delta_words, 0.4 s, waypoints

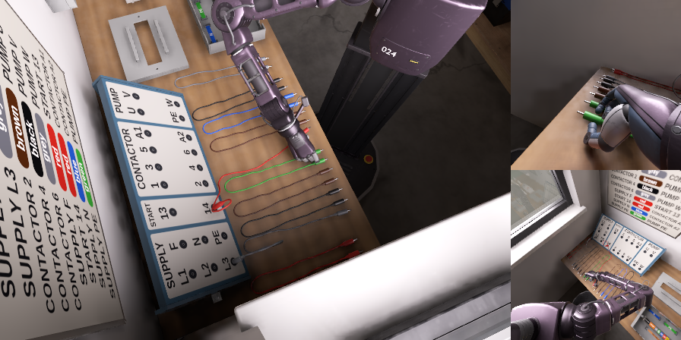R 219 954 402, 51 86 5, 34 -14 -93, 10, tips 14 24 91, 14 55 92, 5 37 62, -8 34 56, -18 33 50. Base. Camera 958, 4 94 34, 100 -4 0

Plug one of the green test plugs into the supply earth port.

R right 0 tipleft 1 close 10t501507498i501493498m500500500r500500500l500500500 B500500500
